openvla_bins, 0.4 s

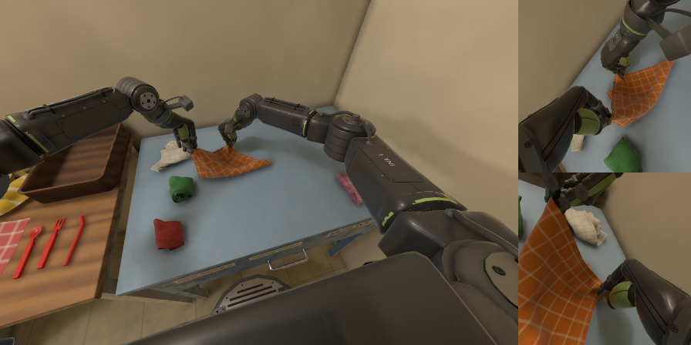R -118 -114 731, 0 62 78, -85 -41 32, 0, tips 12 45 123, 21 43 123, 2 52 125, -13 47 121, -27 49 109. L -226 -78 600, 9 81 58, -17 59 -79, 0, tips 14 -44 124, 22 -52 126, 5 -44 124, -13 -47 122, -27 -49 110. Base. Head -15 52. Camera 1374, 0 -61 -79

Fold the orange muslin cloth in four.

139 126 120 126 131 134 0 128 128 128 128 128 128 128 128 128 128 128 128 128 128 128 133 131 125 129 126 124 1 128 128 128 128 128 128 128 128 128 128 128 128 128 128 128 128 128 128 128 128
